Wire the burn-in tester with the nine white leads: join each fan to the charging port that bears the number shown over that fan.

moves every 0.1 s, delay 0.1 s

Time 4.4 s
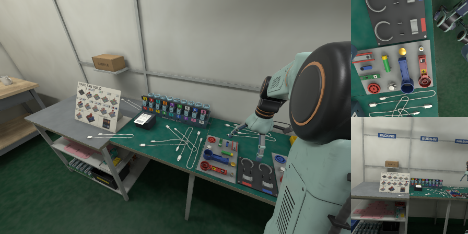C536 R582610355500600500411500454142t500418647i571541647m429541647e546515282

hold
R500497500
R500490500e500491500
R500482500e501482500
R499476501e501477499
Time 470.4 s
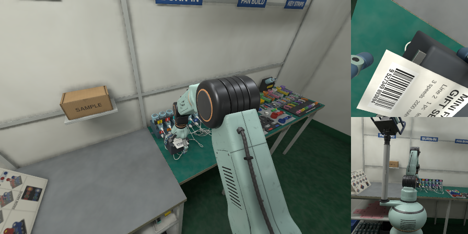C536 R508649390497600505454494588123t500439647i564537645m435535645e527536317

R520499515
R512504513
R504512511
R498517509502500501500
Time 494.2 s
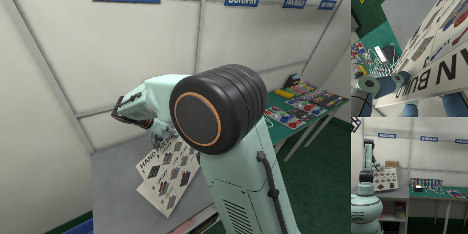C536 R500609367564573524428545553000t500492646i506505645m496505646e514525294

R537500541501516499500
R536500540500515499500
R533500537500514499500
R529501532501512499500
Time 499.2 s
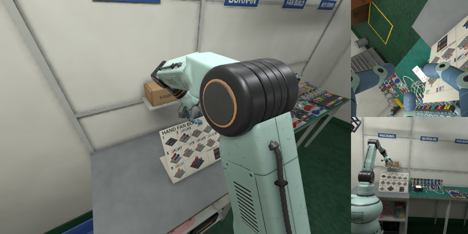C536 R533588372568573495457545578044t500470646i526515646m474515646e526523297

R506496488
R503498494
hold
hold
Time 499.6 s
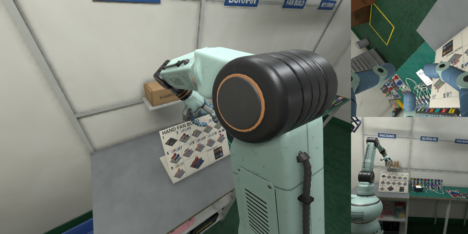C536 R536586366568573495458545578044t500470646i526515646m474515646e528520292

hold
hold
hold
hold
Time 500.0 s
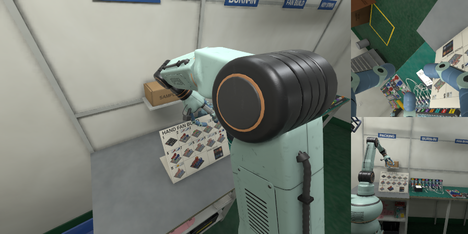C536 R536586366568573495458546578044t500470646i526515646m474515646e528520292

hold
hold
hold
hold
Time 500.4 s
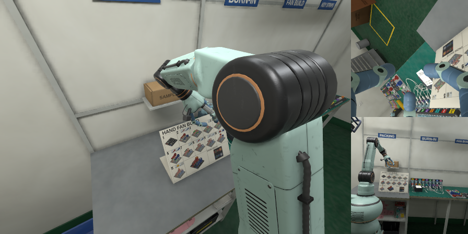C536 R536586366568573494458546578044t500470646i526515646m474515646e528520292

hold
hold
hold
hold
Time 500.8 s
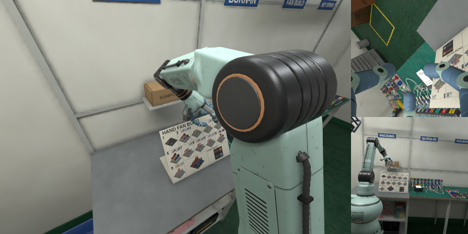C536 R536586366568573494458546578044t500470646i526515646m474515646e528520292

done
